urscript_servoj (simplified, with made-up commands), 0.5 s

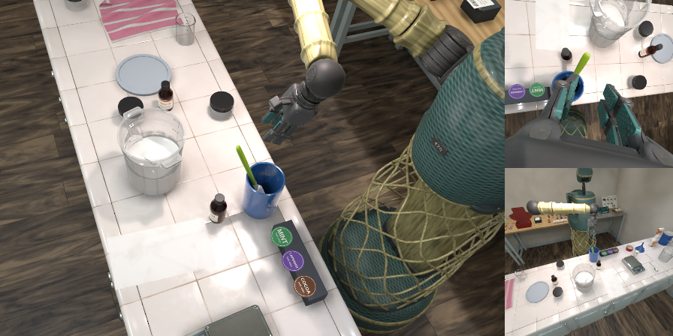R joints 119 45 78 120 92 95 94, 660 -166 328, 29 -22 -93, -39 -92 9, 45. Torso joints 740. Camera 1169 493 1359, -33 -46 -83, -90 42 12
servoj([2.0791, 0.7832, 1.3542, 2.0979, 1.6048, 1.6505, 1.6453])
rq_move(152)
set_torso([0.740])

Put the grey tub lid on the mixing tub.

servoj([2.1140, 0.9938, 1.3305, 2.1132, 1.5117, 1.6498, 1.0955])
